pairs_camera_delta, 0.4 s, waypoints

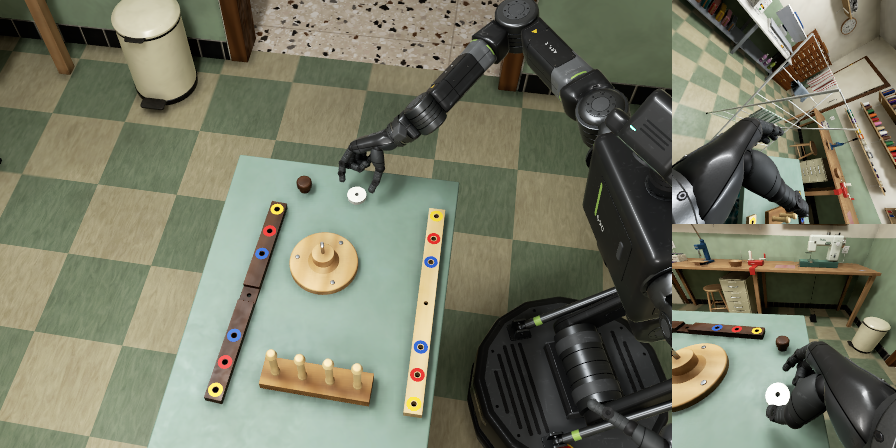R 49 -96 1751, -22 88 42, -90 -35 26, 37, tips 15 11 125, 15 83 126, 6 44 75, -10 40 66, -22 39 60. L 350 312 1078, -94 -22 25, 27 -94 20, 96, tips 15 12 123, 21 -106 124, 4 -106 125, -13 -107 122, -28 -104 102. Base. Camera 1464, -4 -55 -84

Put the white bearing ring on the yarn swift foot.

R: position x=+0 y=+4 z=+7 rotation rx=+0.0 ry=+0.0 rz=-0.1 grip=+3 thumb thumb_x=+0 thumb_y=-2 thumb_z=+0 index index_x=+0 index_y=+1 index_z=+0 middle middle_x=+0 middle_y=+0 middle_z=+0 ring ring_x=+0 ring_y=+0 ring_z=+0 little little_x=+0 little_y=+0 little_z=+0 | L: position x=-1 y=+0 z=+0 rotation rx=+0.0 ry=+0.0 rz=+0.0 | base forward=+0 left=+0 turn_left=+0.0
